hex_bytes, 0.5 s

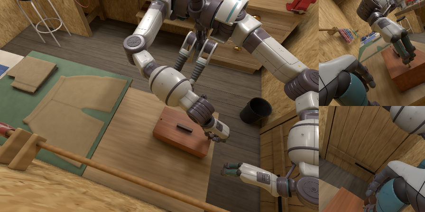R 284 739 237, 0 100 0, 92 0 -39, 17, tips 22 37 153, 34 74 155, 9 75 155. L 334 712 61, -24 97 9, 92 26 -29, 35, tips 21 -30 154, 30 -85 155, 6 -86 155. Camera 1690, 2 88 48, 100 -2 0

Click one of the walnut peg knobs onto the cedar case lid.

800804865800800800FB7800800800800800800800800800800800800800800800B4E800800800800800800800800800
